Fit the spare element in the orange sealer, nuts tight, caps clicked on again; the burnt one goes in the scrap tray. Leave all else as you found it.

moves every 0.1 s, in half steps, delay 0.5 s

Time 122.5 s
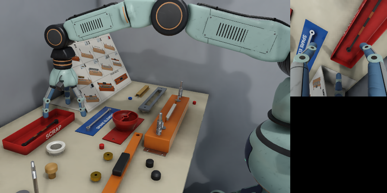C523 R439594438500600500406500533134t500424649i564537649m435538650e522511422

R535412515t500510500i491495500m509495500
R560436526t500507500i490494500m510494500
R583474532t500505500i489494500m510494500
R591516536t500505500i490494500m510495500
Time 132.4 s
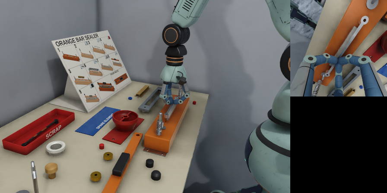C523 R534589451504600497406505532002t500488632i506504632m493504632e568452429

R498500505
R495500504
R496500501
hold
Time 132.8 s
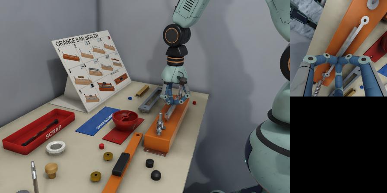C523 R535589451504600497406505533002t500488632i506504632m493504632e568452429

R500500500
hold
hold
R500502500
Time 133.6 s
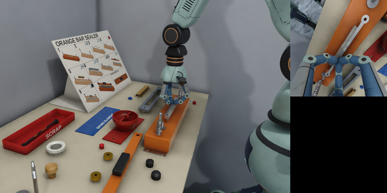C523 R534590452504600497406505533002t500488632i506504633m494504632e568452429

R500510500
R500508500
R500508500
R500508500
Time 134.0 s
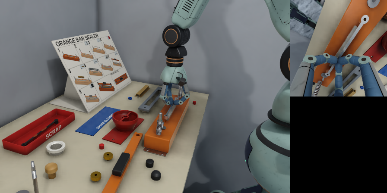C523 R534590452504600497406505533002t500488632i506504633m494504632e567452429

hold
hold
hold
hold
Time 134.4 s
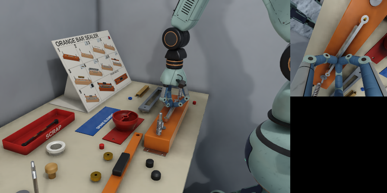C523 R534592452504600497406505533002t500488632i506504633m494504632e566453430

hold
R498500501t500502499i498498498m501499498
R496500501t500498499i504501499m496502499
Rt500493500i510505500m491505500
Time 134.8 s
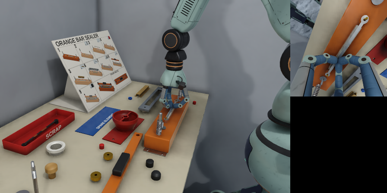C523 R534593452504600497406505533002t500488632i506504633m494504632e565454431

R498496501500498500500t500492501i511506501m490506501
R497484499500496500500i509505501
R497472497501492502500t500497500
R493472492501480502500i502501500
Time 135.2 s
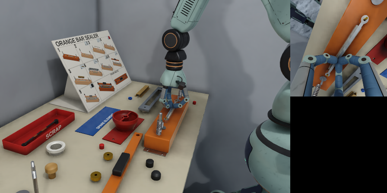C523 R534593452504600497406505533003t500488632i506504632m493504632e565454431

R490480489501470502500
R485488488501466502500
R485492486501464504500
R485494486501464504500
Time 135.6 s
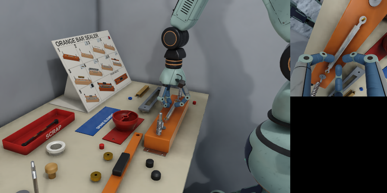C523 R533591452504600497405505531024t500480633i517510633m483510633e566453430

R487496486501466504500
R488498489501472504500
R490498491501478502500
R494498496500488500500
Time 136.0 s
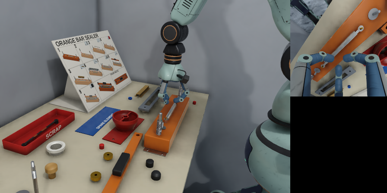C523 R531587449503600499400503508025t500479632i518510633m483510633e569451427

hold
hold
hold
Rt500498503i502501502m498501502
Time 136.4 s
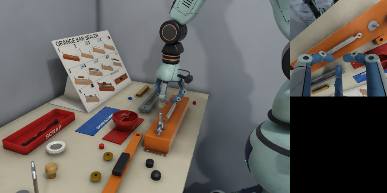C523 R528586447500600500401500485025t500479632i518510633m483510633e569450425

Rt500485511i513508510m486507510
Rt500465516i532519516m467519516
Rt500451511i545526511m454526511
Rt500459503i539523503m460523503
Rt500473498
Ri510505498
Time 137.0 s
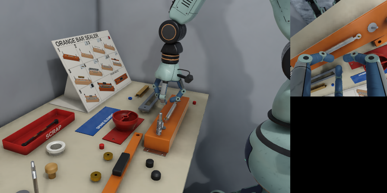C523 R527586446500600500402500482026t500479633i518511633m482511633e569450425

hold
hold
R480498484t500512500i490494500m510494500
R458494464
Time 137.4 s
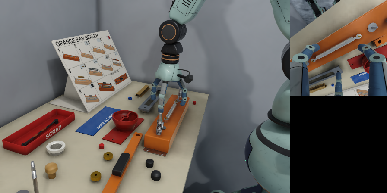C523 R528586446500600500402500482125t500430649i561536649m438535649e569450425

R437496448t500510499i491495499m509495499
R423500438t500506499i492496499m508496499
R417502433t500506499i491495499m509495499
R417504433499500503500t500505500i490494500m510494500
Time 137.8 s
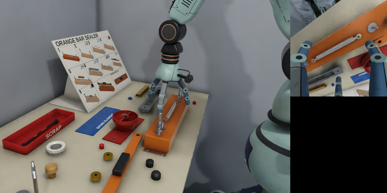C523 R527586446500600500402500482142t500419647i571540647m429541647e569450425

R420508435t500506500i489494500m510494500
R422510434t500507500i489494500m511494500
R420512435t500508500i489494500m510494500
R421516437t500508500i489494500m510494500
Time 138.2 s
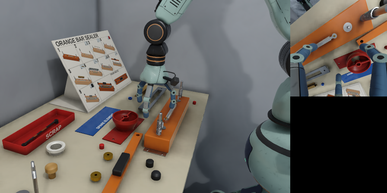C523 R513585434501600501402501482117t500433647i557533647m443533647e563452421

R423524436t500508500i490494500m510494500
R428532440t500509500i490494500m510494500
R446538455t500510500i490494500m510494500
R467536473t500512500i490494500m510494500
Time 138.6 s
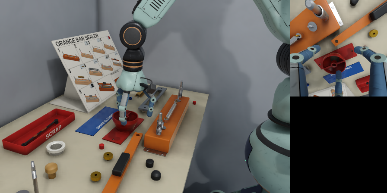C523 R495587419500600500402500482092t500441646i544526646m455526647e553458415

R485524488t500512500i490494500m511494500
Rt500512500i490494500m511494500
Rt500512500i495497500m506497500
Rt500512500i495497500m505497500
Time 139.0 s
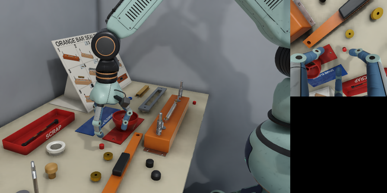C523 R479593405501600500402501482066t500452647i532519647m467519647e542468409

Rt500512500m503498500
Rt500502499i495497498m505497498
Rt500504498i491495496m509495496
Rt500502499i498499499m502499499
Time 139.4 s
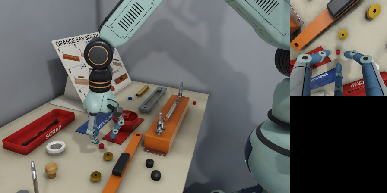C523 R476597402500600500402500482038t500467647i521512647m479512647e538473407

Rt500506499i497498499m503498499
Rt500507498i495497497m505497497
R500508500t500507498i493496497m507496497
R503524497t500497502i503502502m497502502
